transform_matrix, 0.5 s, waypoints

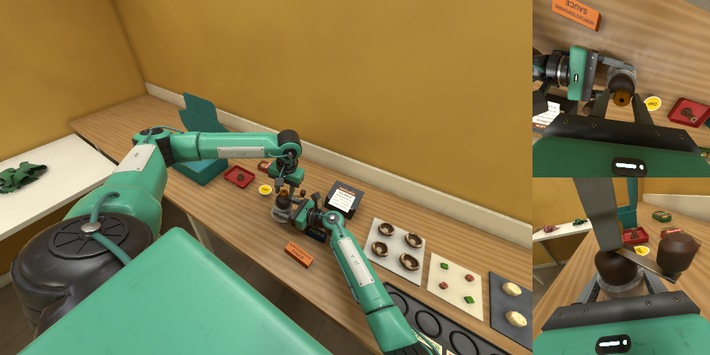R 544 289 58, -2 97 -25, 100 3 0, 73. L 544 283 141, 0 0 -100, -14 99 0, 41. Base. Head 37 44. Camera 123 52 688, 57 42 -70, 60 -80 0
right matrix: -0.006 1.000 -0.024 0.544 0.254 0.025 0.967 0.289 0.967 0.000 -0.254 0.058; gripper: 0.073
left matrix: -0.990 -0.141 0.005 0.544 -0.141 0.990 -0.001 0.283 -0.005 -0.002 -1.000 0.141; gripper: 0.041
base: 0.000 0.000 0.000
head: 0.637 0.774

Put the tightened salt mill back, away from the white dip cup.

right matrix: -0.009 1.000 -0.024 0.544 0.249 0.025 0.968 0.288 0.968 0.003 -0.249 0.059; gripper: 0.065
left matrix: -0.293 -0.956 -0.001 0.544 -0.956 0.293 0.001 0.284 -0.001 0.001 -1.000 0.142
